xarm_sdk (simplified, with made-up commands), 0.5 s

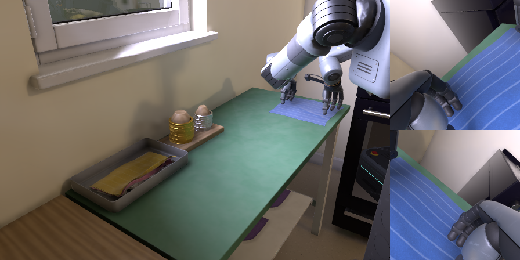R 544 -71 809, -1 0 -100, 71 -71 0, 42, tips 17 6 124, 25 65 124, 6 65 124, -16 87 121. L 687 56 811, -1 -1 -100, -63 77 0, 43, tips 17 -6 123, 25 -66 124, 6 -66 124, -16 -87 121. Base. Camera -682 654 1344, 90 -10 -43, -13 -99 -3
right.set_servo_cartesian([543.7, -71.2, 809.0, -179.8, 0.4, 45.0])
right.set_gripper_position(376)
right.move_thumb(16.9, 6.3, 123.5)
right.move_index(25.2, 65.0, 124.3)
right.move_middle(5.6, 65.4, 124.4)
right.move_ring(-16.2, 87.2, 121.2)
left.set_servo_cartesian([686.8, 55.5, 811.1, 180.0, -0.5, -140.7])
left.set_gripper_position(379)
left.move_thumb(16.9, -6.3, 123.4)
left.move_index(25.2, -65.6, 124.2)
left.move_middle(5.6, -65.7, 124.4)
left.move_ring(-16.2, -86.9, 120.9)
base.move(0.0, 0.0, 0.0)

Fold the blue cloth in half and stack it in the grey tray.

right.set_servo_cartesian([553.5, -79.6, 800.9, -179.8, 0.4, 44.9])
right.move_thumb(17.0, 6.1, 123.5)
right.move_index(25.4, 65.0, 124.3)
right.move_middle(5.6, 65.2, 124.4)
right.move_ring(-15.9, 87.4, 121.2)
left.set_servo_cartesian([692.5, 47.5, 802.7, 180.4, -0.5, -140.2])
left.move_thumb(17.0, -6.2, 123.4)
left.move_index(25.1, -65.7, 124.1)
left.move_middle(5.6, -65.5, 124.3)
left.move_ring(-15.8, -86.2, 120.9)
